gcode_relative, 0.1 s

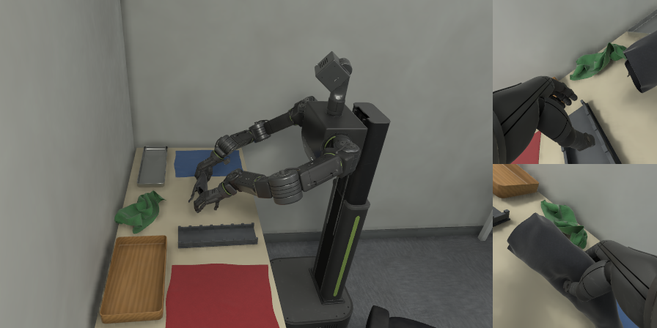R 558 -105 104, 4 12 -99, 100 1 4, 10, tips 14 30 103, 18 53 105, 3 52 105, -11 50 102, -24 49 92. L 557 104 119, 13 -15 -98, -99 0 -14, 60, tips 13 -3 104, 18 -76 106, 3 -76 105, -10 -76 102, -24 -77 91. Base. Camera 636 1297 1069, -16 -84 -52, -99 14 7

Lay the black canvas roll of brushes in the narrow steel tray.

T1 G91 G1 X2.3 Y-11.1 Z3.2 A0.0 B0.0 C0.0 S0.0
T2 G91 G1 X0.0 Y0.0 Z0.0 A0.0 B0.0 C0.0 S60.2
